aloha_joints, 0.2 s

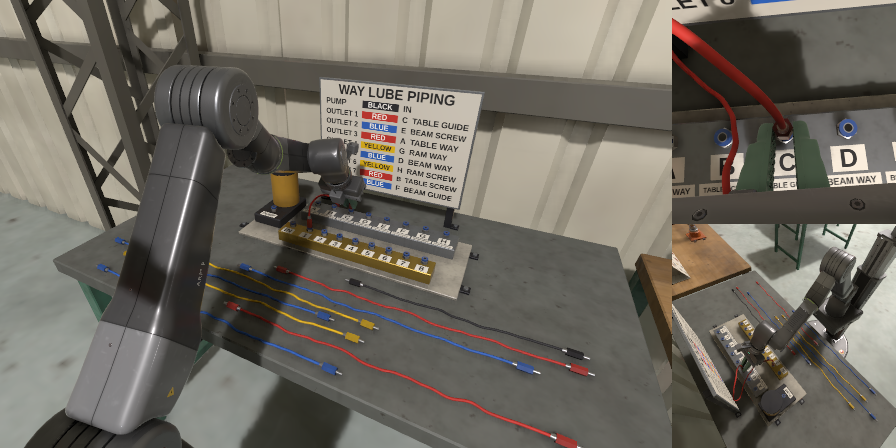R joints -13 51 62 -10 33 17, 806 91 876, 57 4 -82, 6 -100 0, 13. Torso joints 350. Base. Camera 27 -307 1356, 74 42 -53, 49 -87 0
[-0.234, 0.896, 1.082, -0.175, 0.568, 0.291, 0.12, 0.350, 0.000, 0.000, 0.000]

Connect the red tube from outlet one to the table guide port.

[-0.234, 0.912, 1.083, -0.179, 0.562, 0.294, 0.00, 0.350, 0.000, 0.000, 0.000]
